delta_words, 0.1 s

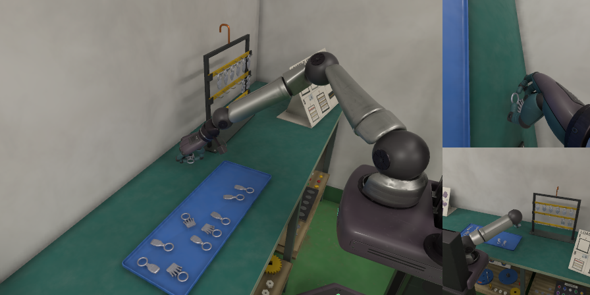R -127 679 974, -11 92 37, -95 0 -30, 14, tips 18 27 107, 18 66 108, 6 45 64, -10 43 56, -22 42 51. Base. Camera 1496, -1 54 84, 100 1 0

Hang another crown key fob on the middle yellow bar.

R up 2 cw 1 close 14t500505498i501495498m500500499r500499500l500500501 B500500500
